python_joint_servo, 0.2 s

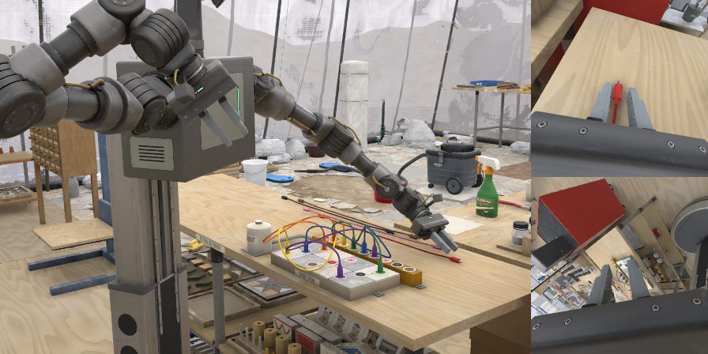R joints 146 85 -96 138 -79 35 34, 357 -361 502, 37 47 -80, -70 -42 -57, 24. L joints 38 56 -78 49 3 33 -114, 598 539 39, 74 -42 -53, -50 -87 0, 24. Torso joints 912. Base. Camera 882 -1325 659, -42 88 -21, 90 43 -2
right.servo_j([2.545, 1.490, -1.682, 2.407, -1.381, 0.619, 0.585])
right.gripper.move(0.024)
left.servo_j([0.662, 0.971, -1.353, 0.851, 0.056, 0.577, -1.988])
left.gripper.move(0.024)
torso.move(0.912)
base.move(0.000, 0.000, 0.000)

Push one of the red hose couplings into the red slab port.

right.servo_j([2.548, 1.491, -1.679, 2.411, -1.382, 0.622, 0.590])
left.servo_j([0.676, 0.890, -1.361, 0.731, 0.050, 0.603, -1.997])
